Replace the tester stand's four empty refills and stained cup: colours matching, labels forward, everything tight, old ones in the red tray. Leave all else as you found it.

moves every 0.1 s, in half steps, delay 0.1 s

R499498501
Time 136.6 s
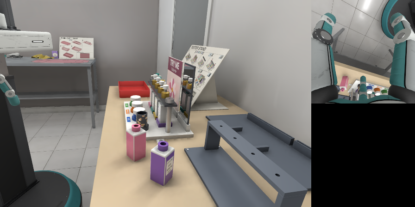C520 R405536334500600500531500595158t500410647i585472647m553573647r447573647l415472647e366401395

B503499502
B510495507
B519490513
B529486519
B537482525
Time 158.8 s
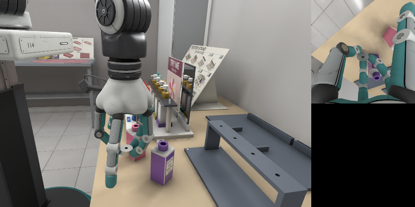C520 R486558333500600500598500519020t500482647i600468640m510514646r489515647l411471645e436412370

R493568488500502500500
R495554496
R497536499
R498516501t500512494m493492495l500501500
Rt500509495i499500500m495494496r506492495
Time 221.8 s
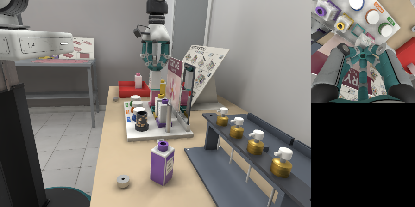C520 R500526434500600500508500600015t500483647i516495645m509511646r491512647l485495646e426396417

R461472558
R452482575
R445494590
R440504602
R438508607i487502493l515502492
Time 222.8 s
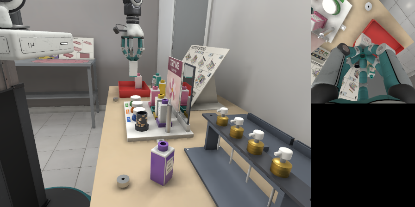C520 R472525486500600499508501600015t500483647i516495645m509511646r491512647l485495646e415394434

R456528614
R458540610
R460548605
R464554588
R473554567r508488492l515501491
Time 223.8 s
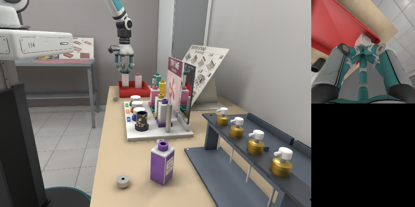C520 R457550524500600500508500600015t500483647i516495645m509511646r491512647l485495646e419413463

R499510498
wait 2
Rt500509496i490501495m494493495r506491495l511501495
Rt500503499i497500499m498498499r502497499l503500499
Rt500499500i501500500m500501500r500501500l499500500
Rm500501500r500501500
Rt500499499m500501499r499501499
Rt500499500i501500500m500501500l499499500
Rt500496500i503499500m502503500r498503500l497498500
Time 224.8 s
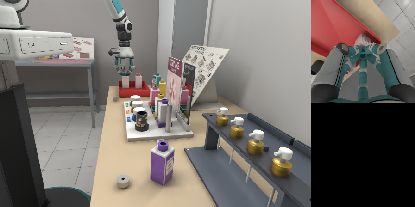C520 R457552524500600500508500600018t500481646i518495646m510513646r490514646l483494646e419415465

Rt500492500i508497500m505507500r494508500l492497500
Rt500491500r494508500l493498500
Rt500492500i505498500r494508500l496499500
R498496497t500498501i501499501m502503501r495506501l498500501
R501480497t500501500i499500501l498500501
R508464502t500503501r500500501l499500501
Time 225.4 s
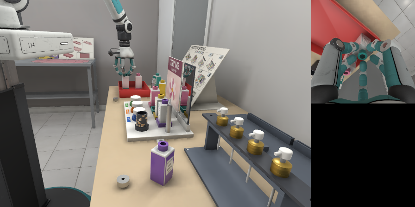C520 R457552524500600500508500600036t500472646i525492646m514519646r485521646l477492646e419415465

R527460508500496500500t500502500r502497500
R546464513500492500500l501500500
R572468522500490500500
R593470528500490500500r501499500
R606478530500490500500
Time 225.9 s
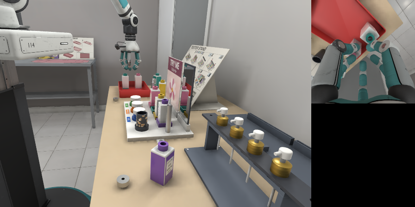C520 R468543528500600500503500600035t500475647i524492647m515520647r485521647l476492647e422415463

R609488531500490500500
R606498530502490499500
R600506527501488497500
R578514521501486497500
R554520516502484499500
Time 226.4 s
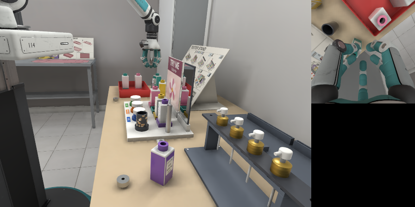C520 R497541537499600500492500600034t500475647i524492647m515520647r485521647l476492647e436434468

R525524509502488499500
R508522502501494497500
R499512498
hold
hold
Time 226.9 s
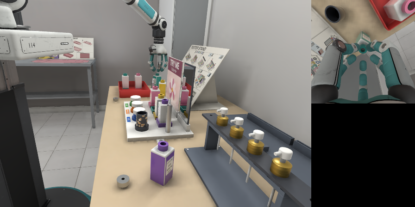C520 R505547539500600500484500599034t500475647i524492647m515520647r485520647l476492647e440445470

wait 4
R498496497
hold
hold
R497498499
R497510499
R498522497500498500500
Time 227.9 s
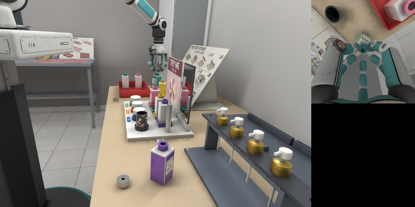C520 R505547539500600500484500599034t500475647i524492647m515520647r485520647l476492647e440444470

R498526497
R498522497
R496512497
hold
hold
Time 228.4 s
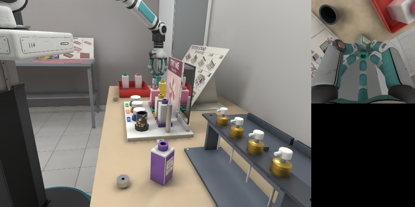C520 R505553539500600500483500599034t500475647i524492647m515520647r485520647l476492647e441448470

hold
Rt500504500i496501500m498497500r502497500l504501500
Rt500506500i495502500m497496500r503496500l505502500
Ri495502500m497496500r503496500l505502500
Rt500506500i495502500m497495500r503496500l506502500
Rt500506500i495502500m497495500r503496500l506502500
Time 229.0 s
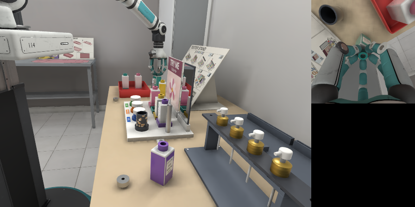C520 R505553539500600500483500599025t500481647i519494647m512517647r488517647l481494647e441448470

Rt500506500i495502500m497495500r503496500l506502500
Rt500501499m496495499r503495499l502500499
Rt500503499i497500499m498498499r501498499l503501499
Rt500507496i491502495m495493495r505494496l509502495
Rt500511494i486504492m492489492r508490493l515505492
Rt500513493i483505490m490486490r510487491l518505489
hold
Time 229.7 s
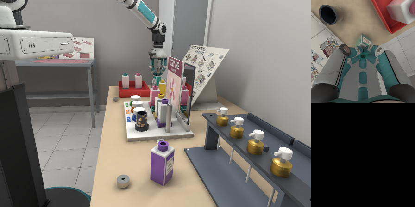C520 R505553539500600500483500599016t500485647i515495647m510513647r490513647l484496647e441448470

R497486495l517504490
R497464490500502500500
R493440474500506500500
R484428447500510500500
R481422421500514500500
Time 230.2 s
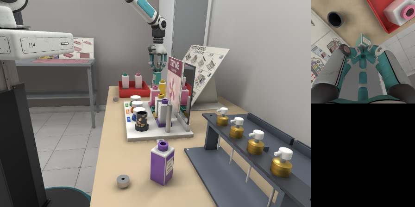C520 R504547537500600500485500599015t500485647i515495647m510513647r490513647l485496647e440441468

R481422403500514500500
R482428393500514500500
R483436386498512501500
R485446382498508501500
R490452380498506501500m490487491r510488491l517502491
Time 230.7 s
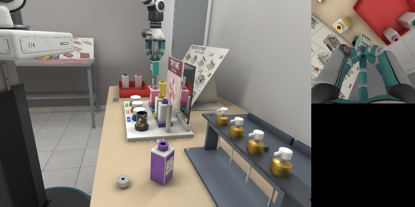C520 R500526508501600500498500600015t500485647i515495647m510513647r490513647l485496647e433414451

R493458376
R494464373498502501500
R497470371498504501500
R500476372498504501500
R503484373498504501500
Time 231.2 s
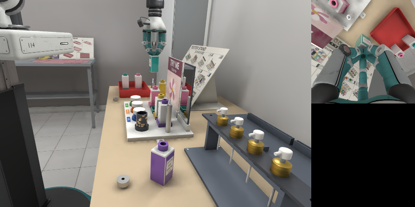C520 R499517474501600500502500600015t500485647i515495647m510513647r490513646l485495647e425399433

R506492371498506501500
R508502374498508501500
R510514382500512500500
R511528400500514500500
R510540419498512501500
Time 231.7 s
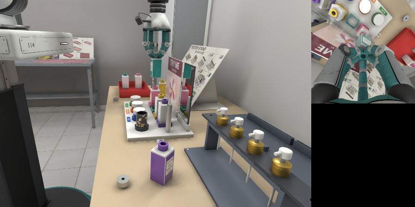C520 R501518441500600501510499599015t500485647i515495647m510513647r490513646l485495647e422394419

R508554441497510499500
R505568456497508499500
R502570471
R501564486499502498500
R499554494
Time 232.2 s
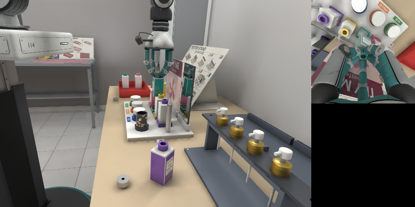C520 R504535428499600500517500599015t500485647i515495647m510513647r490513646l485495647e432399416

R496544497
R497528499
hold
R499500498
hold
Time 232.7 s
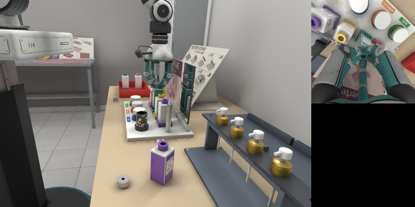C520 R504544428500600500518500598015t500485647i515495647m510513647r490513646l485495647e438404417

hold
Rr511489492
hold
R496500497
R496504497500498500500
R496508497
R499508498
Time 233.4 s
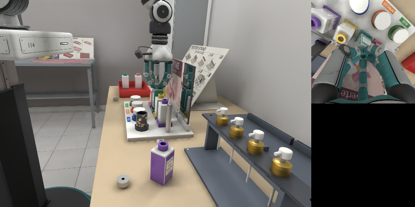C520 R504544428500600500517500598015t500485647i515495647m510513647r490513646l485495647e438404417

R499508498
R496508497
R496510497
R496510497
R499508498
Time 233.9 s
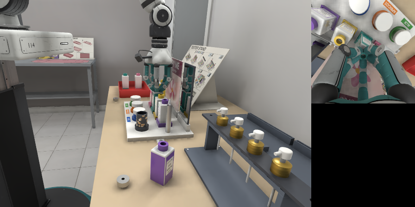C520 R503548428500600499517501599015t500485647i515495647m510513647r490513646l485495647e440406417

R499506498
R497504499
R497500499
hold
hold
hold
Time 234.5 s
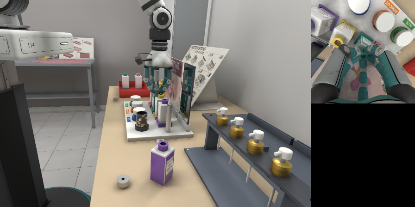C520 R504549428500600499517500599015t500485647i515495647m510513647r490513646l485495647e441407418

Rt500509496i487503493m493490494r508491494l513501494
Rt500503499i496501498m498496498r503497498l505501498
Rt500499500i501500500m500501500r500501500l499500500
Rm500501500r500501500
Rm500501500r500501500
Rt500499500i501500500m501501500r500501500l499499500
Rt500497499i503499499m502502499r498502499l497499499
Rt500492499i507498499m504506499r496506499l494497499
Rt500491499i509497499m505507499r495507499l491496499
Rt500494500i505498500m503505500r497505500l494498500
Rr499502501l497499501
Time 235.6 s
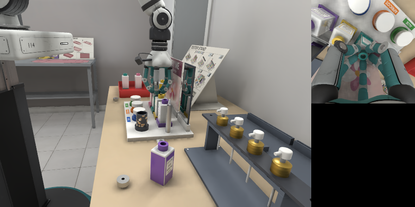C520 R503550428500600499517501599030t500477646i522493646m513518646r486519646l478493646e441407418

Rl500500501
R498496497t500501500l501500500
R496480493
R495462487
R495452471
R495454457
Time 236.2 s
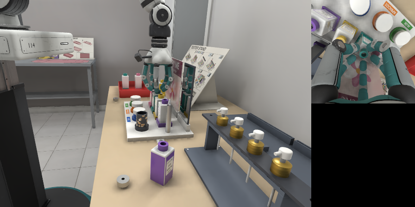C520 R503546427500600500517500599034t500475646i524492646m515521646r485521647l476492647e438404417

R501476452
R508502452501502502500
R514522460
R516532471
R509536484
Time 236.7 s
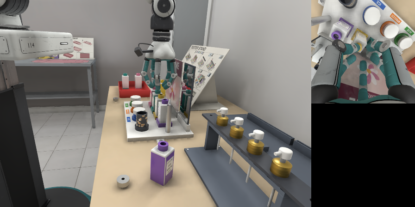C520 R505542415499600500518500598034t500475646i524492646m515521646r485521647l476492647e438403411

R502534495499500498500
R499520498
R497506499
hold
hold
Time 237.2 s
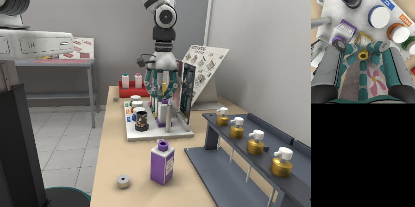C520 R506549413500600500518500598034t500475646i524492646m515521646r485521647l476492647e442407411

Rt500501500i499500500m499499500r501498499l501501500
Rt500504500i496501500m498497500r503495499l505502500
Rr503496500
Rt500505500i496501500m498496500r503496500l505501500
Rt500505500i496501500m497496500r503497500l505501500
Ri496501500r503496500l505501500
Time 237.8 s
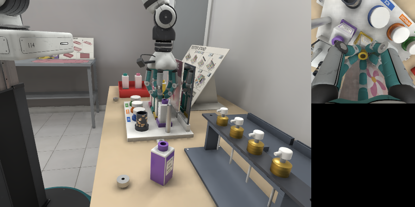C520 R506549413500600500518500598025t500480646i520493646m513517646r488516647l481494647e442407411

Rt500505500i496502500m497496500r503496500l505502500
Rt500505500i495502500m497496500r503496500l505502500
Rt500499500i499500500m497496500r500499500l501500500
Rt500503498i495501497m497497497r503495497l505502497
Rt500507495i490503494m494492494r507491493l511503493
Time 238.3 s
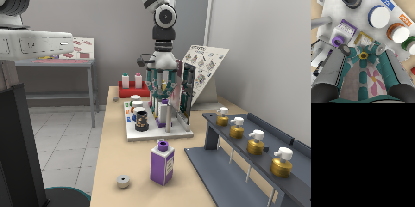C520 R506549413500600500518500598018t500483647i517494647m510514648r490514648l484495648e442407411

Rt500512494i485505491m492489491r510487491l516506490
R498494497t500511494m491488492
R498476497l515504491
R497456499
R495436503i486505492
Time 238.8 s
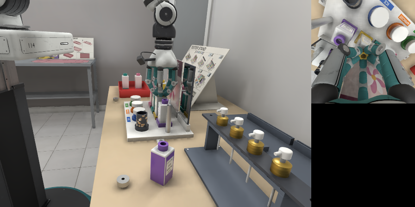C520 R506548413500600500518500598015t500485646i516494646m510513646r491512646l485496646e441406410

R493424508
R491422516
R486430524
R480440534
R478450542
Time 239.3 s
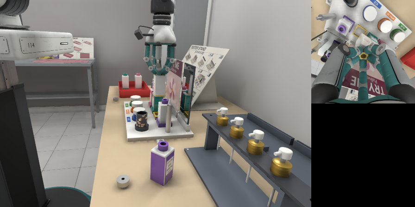C520 R504527418500600500518500598015t500485646i516494646m510513646r491512646l485496646e429397411

R473462554501498502500
R469472568m491489492l515502492
R462480585500498500500
R457486599
R456494611502498499500
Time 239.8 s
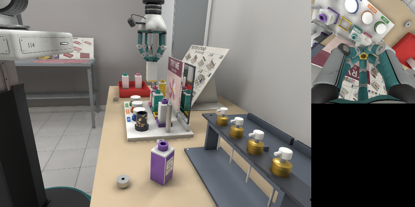C520 R496519437500600499516501599015t500485646i516495646m510513646r491512646l486495646e419393417

R462498617503496501500
R467504619
R475508619
R478516622502498499500
R482524620
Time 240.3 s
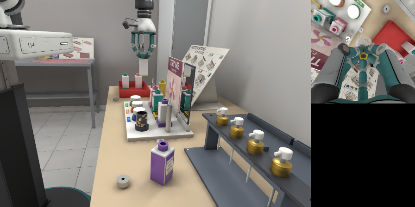C520 R487520470500600499514501599015t500485646i516495646m510513646r491512646l486495646e418394427

R483536617503498501500
R481548614r510489492
R479558607
R480562600
R482562583
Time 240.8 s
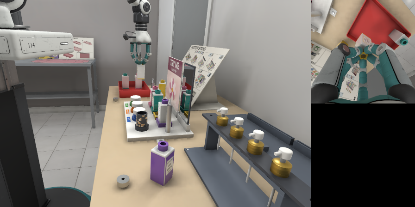C520 R482531499500600499513501599015t500485646i516495646m510513646r491512646l486495646e424404445

R486560561
R492554532
R497548511
R498542501
R497534499
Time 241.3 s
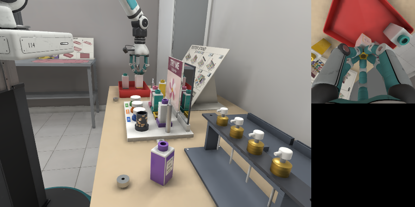C520 R479548513500600500513500599015t500485646i516495646m510513646r491512646l486495646e428415457

R499518498
hold
hold
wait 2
Rt500505497i492502496m496494496r506495496l508501496
R496500497t500499500i499500500m500499500r500499500l501500500
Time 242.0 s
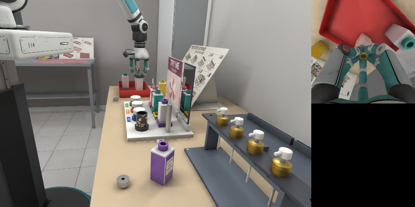C520 R479552513500600500513500599015t500485646i516495646m510513646r491512646l486495646e430418459

Ri501500500m500501500r500501500l499500500
Rm500501500r499501500
R499500498t500499500i501500500l499500500
Rm501501500r499501500l499499500
Rt500495500i505498500m503504500r497504500l495498500
Rt500492500i508497500m505507500r495508500l490497500
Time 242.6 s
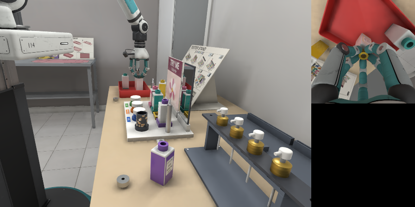C520 R479552513500600500513500599020t500482646i518494647m511515646r490514647l484495647e430418459

Rt500491500i509497500m504505500r495507500l490497500
Rt500493500i508498500m502503500r496506500l491497500
Rt500499500i501500500r497504500l493498500
Ri498501500
hold
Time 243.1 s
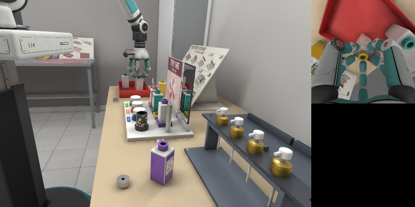C520 R479552513500600500513500599036t500473646i527491646m515520646r485521646l474492646e430418459

Rr500501501l502500501
Rl504501501
Rr501500501
Rl503501500
Rr500499501l503501499
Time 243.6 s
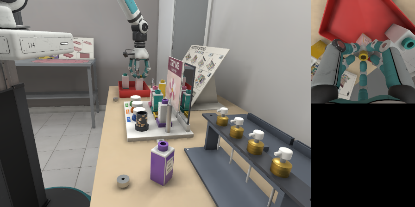C520 R479552513500600500513500599035t500475646i524492646m515521646r485522646l474491647e430418459

R498490497500502500500
R498474497500506500500
R503466494500518500500r500499500
R508468486500534500500
R516470480500548500500
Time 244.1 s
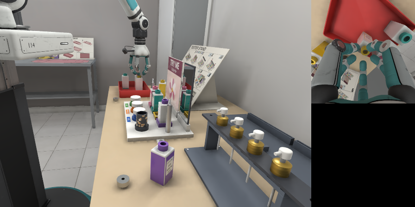C520 R480547512500600500523500597035t500475646i524492646m515521646r485521647l476492646e429415457

R521470477500556500500
R528472476500558500500
R533476473500554500500
R541482466500554500500
R549484461500560500500
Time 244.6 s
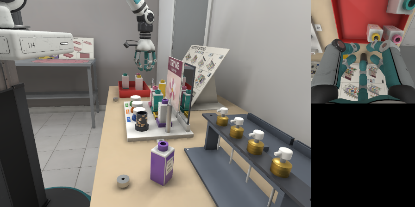C520 R488541506500600500568500573035t500475646i524492646m515521646r485521647l477492646e430412452

R556486460500562500500
R555492463500560500500
R548498467500556500500
R541502471499554498500
R535506476499556498500
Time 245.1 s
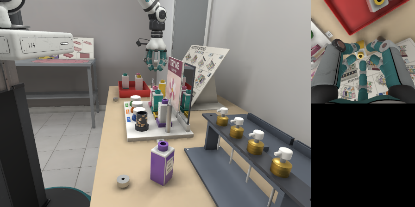C520 R501539497499600500595500530035t500475646i524492646m515521646r485521647l477492646e436414448

R531512478500560500500
R527514483500556500500
R520516487500546500500
R513518491499532498500
R503524494499518498500
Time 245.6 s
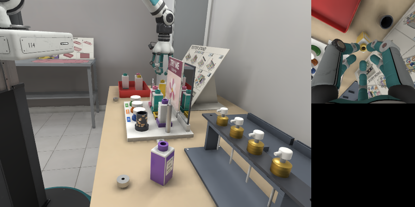C520 R510543492499600500597500476035t500475646i524492646m515521646r485521647l477492646e442419447

R501520497502508499500
R499508498
hold
hold
hold
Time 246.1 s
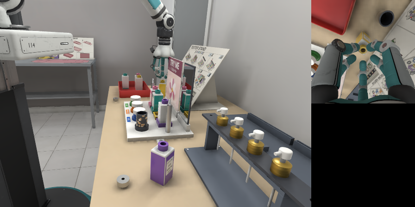C520 R511547492500600500596500471035t500475646i524492646m515521646r485521647l477492646e443421447

R499512498
R499524498
R499528498500502500500
R499522498
R496512497
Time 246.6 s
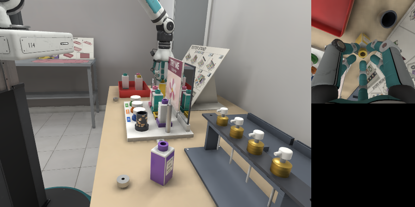C520 R511552492500600500595500470035t500475646i524492646m515521646r485521647l477492646e445424448

hold
hold
Rt500503500i497501500m498498500r502497499l502501500
Rt500504500i496501500m497496500r503496499l504501500
Rt500504500r503496500
Rt500504500i496501500m497496500r503497500l504501500
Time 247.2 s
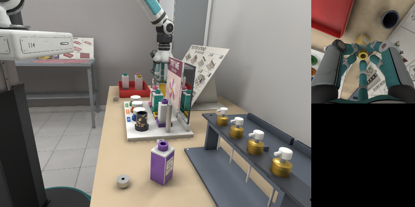C520 R511553492500600500595500470031t500477646i522493646m514519646r486519646l478493646e445424449

Rt500504500i496501500m497496500r502497500l504502500
Rt500504500i496501500m497496500r503496500l504502500
Rt500504500i496502500m497496500r503496500l504502500
Rt500504500i496502500m497496500r503496500l504501500
Rt500499500i500501500m500499500r500500499l505501500
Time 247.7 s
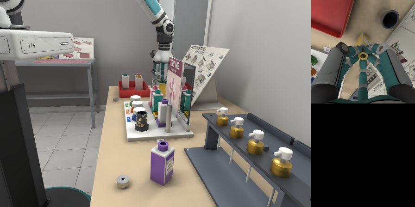C520 R511553492500600500595500470020t500482646i518494646m510514647r489515647l483495646e445424448

Rt500503498i495502497m497495497r504495497l505502497
Rt500508495i489503493m493490493r507490493l510503493
Rt500511494i484505491m490487490r510487491l514505491
R498486497500498500500
R494464494500496500500i486505492
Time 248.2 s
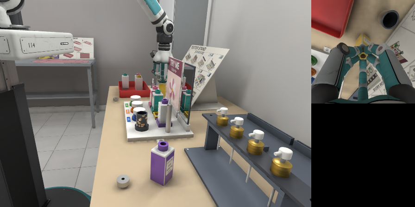C520 R511553492500600500596500470016t500484646i516494646m509512646r490512646l485495646e445424449

R488438482500484500500l514504492
R479420462500466500500l514503492
R471408443500450500500
R465402428500440500500
R464406422500434500500
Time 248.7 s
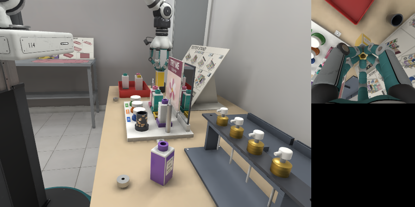C520 R506534482500600500600500500015t500484646i516494646m509512646r490512646l485495646e438411441

R466418418498436501500
R472434417498442501500
R480448418498446501500
R487464415498452501500
R493478413498456501500
